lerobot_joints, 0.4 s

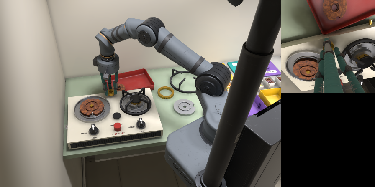R joints 26 -51 60 63 -18 67 -1, 638 135 93, 0 0 -100, 13 -99 0, 34. Torso joints 794. Base. Camera -287 565 987, 62 -41 -67, -54 -84 1
{"j1.pos": 26.2, "j2.pos": -51.3, "j3.pos": 59.9, "j4.pos": 62.8, "j5.pos": -18.3, "j6.pos": 67.0, "j7.pos": -1.0, "grip.pos": 27, "t1.pos": 794.1, "forward.pos": 0.0, "left.pos": 0.0, "turn_left.pos": 0.0}

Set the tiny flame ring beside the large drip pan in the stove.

{"j1.pos": 26.6, "j2.pos": -51.5, "j3.pos": 61.1, "j4.pos": 63.0, "j5.pos": -17.9, "j6.pos": 65.1, "j7.pos": -0.5, "grip.pos": 0, "t1.pos": 794.1, "forward.pos": 0.0, "left.pos": -0.1, "turn_left.pos": 0.0}
